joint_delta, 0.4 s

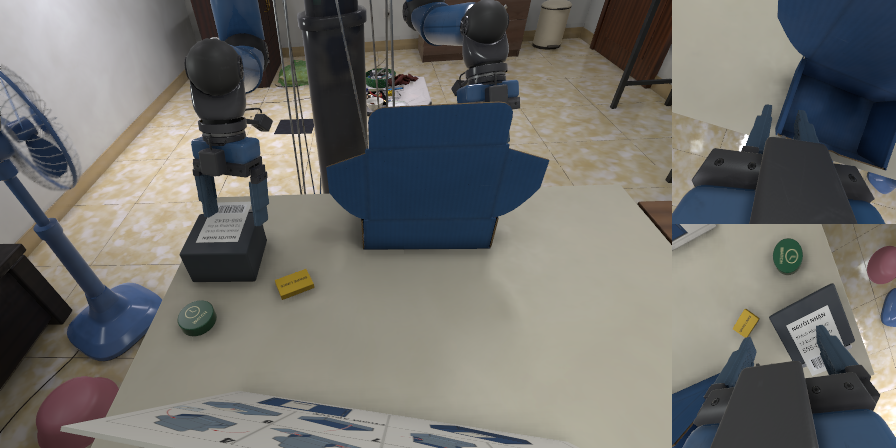R joints 2 -2 113 -5 -96 25, 469 -253 931, 24 -10 -96, -47 -88 -3, 88. L joints 1 -22 126 2 -74 -3, 408 213 931, 50 -3 -86, -4 -100 1, 34. Torso joints 769. Base. Camera 990 -123 1323, -75 5 -65, 14 99 -8

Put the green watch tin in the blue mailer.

R501500500500500499500 L499500500499500501500 B516491514
